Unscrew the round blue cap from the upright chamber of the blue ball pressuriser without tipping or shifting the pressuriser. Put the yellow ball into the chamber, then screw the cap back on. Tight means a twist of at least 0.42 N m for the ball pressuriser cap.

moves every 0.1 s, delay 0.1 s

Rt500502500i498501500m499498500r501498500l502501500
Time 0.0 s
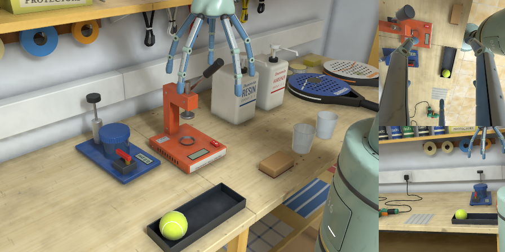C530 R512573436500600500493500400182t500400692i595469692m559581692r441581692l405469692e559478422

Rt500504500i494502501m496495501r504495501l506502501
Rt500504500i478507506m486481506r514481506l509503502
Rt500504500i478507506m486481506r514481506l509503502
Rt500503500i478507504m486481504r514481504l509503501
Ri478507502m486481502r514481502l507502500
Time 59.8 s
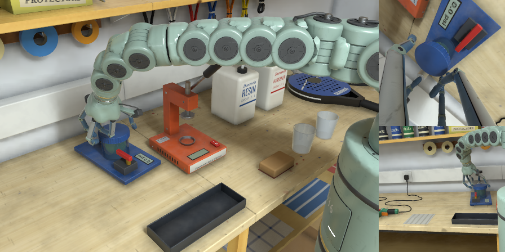C530 R435636471475587543414500449080t500395690i467511644m510514691r490514691l438480692e504552427

Rt500503501
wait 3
R500500501
hold
hold
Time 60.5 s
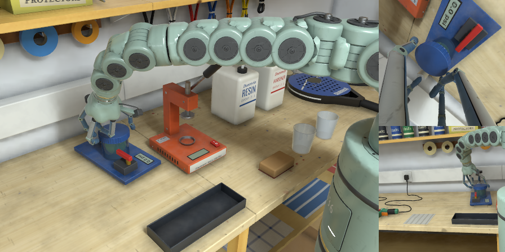C530 R435636472475587543414500449079t500398691i467511644m510514691r490514691l438480692e504552427

hold
R501500497500493500500
R503500494500484500500e513480507
R507498494500475500500e521474512
R511500494499469500500e526475517
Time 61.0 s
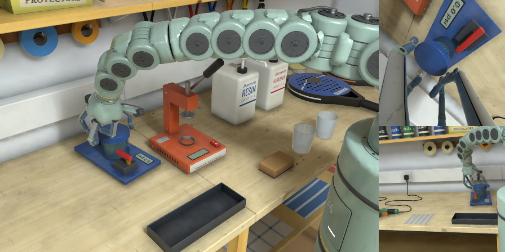C530 R435636470470586541420500440079t500398691i467511644m510514691r490514691l438480692e506548428

R514499496499466500500
R515498499499465500500
R514500500499466499500
R512499501499467500500e529506537
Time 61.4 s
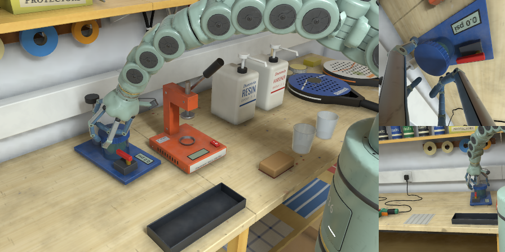C530 R440636467456587523456501410079t500398691i467511644m510514691r490514691l438480692e517539435

R510499501498471500500e525511538
R506498503498477501500e520513535
R503499503498487501500e513511524
hold
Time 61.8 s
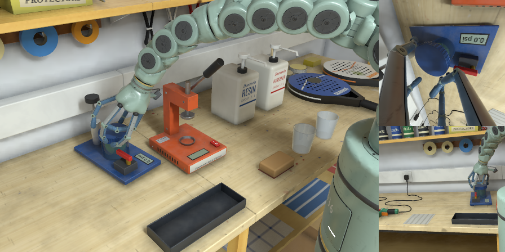C530 R444636467451587504494502400079t500398691i467511644m510514691r490514691l438480692e527542448

hold
R501501500499499500500
hold
hold
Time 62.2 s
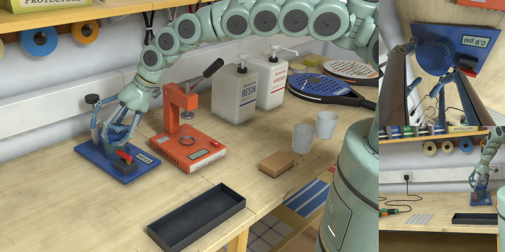C530 R445636467450587501499500400079t500398691i467511644m510514691r490514691l438480692e528544451

hold
hold
Rt500513501m492488497r509488497
hold
Rt500514501m492489497r508489497
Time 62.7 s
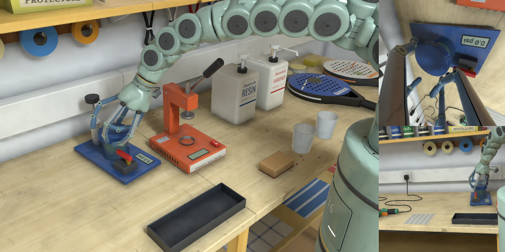C530 R445636467450587501499500400072t500402691i467511644m508512691r491512691l438480692e528544451

Rt500517501m492489497r509487496
Rt500521502m491487495r510486494
Rt500526502m490486493r511485492
Rt500534504m488484491r512483491
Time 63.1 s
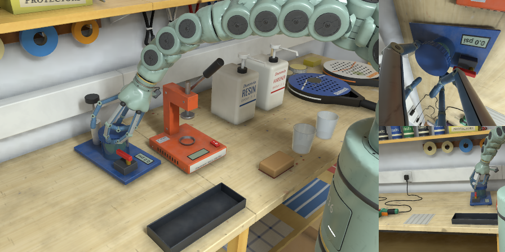C530 R445635467450587500499500400060t500409689i467511644m505506691r495507692l438480692e529544452

Rt500534503
hold
hold
R498500499500504500500
R497501498501508500500
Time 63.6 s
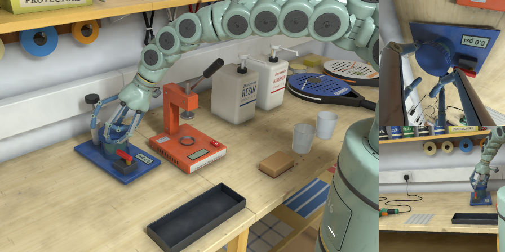C530 R444635467450587501497499400059t500410689i467511644m505507691r495507692l438480692e528544451

R495501498501513500500
R493501498501517500500
R492501499501519499500
R493501499501518499500
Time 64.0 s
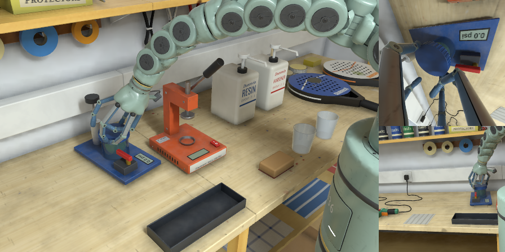C530 R442636467451586510479499402059t500410689i467511644m505507691r494508692l438480692e524541445

R494501499501515500500
R496501500501511500500
R497501500501506499500
hold
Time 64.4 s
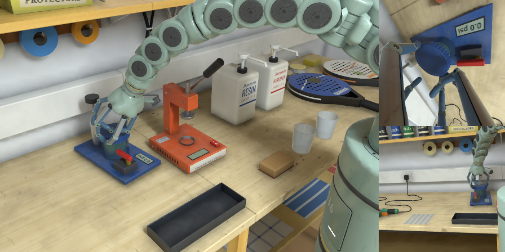C530 R440636468454587519461499408059t500410689i467511644m505507691r494508692l438480692e518538438

hold
hold
R498501500501505500500
R496501500501510500500
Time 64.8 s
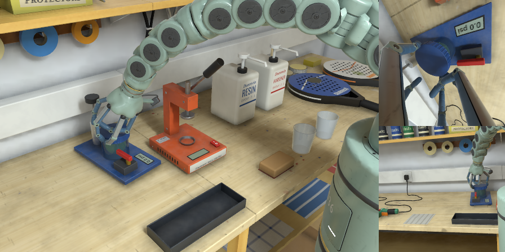C530 R440636468455587521458500409059t500410689i467511644m505507691r495508692l438480692e516538436

R494501500500514500500
R493501501500518500500
R491502502501521499500
R492501503501521500500
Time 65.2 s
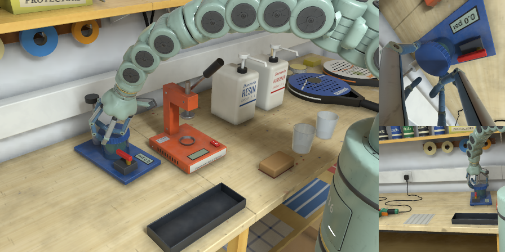C530 R438636469462587531437500422059t500410689i467511644m505507691r495507692l438480692e511540431

R493501503501517501500
R495501503501513500500
R497501502501508500500
hold
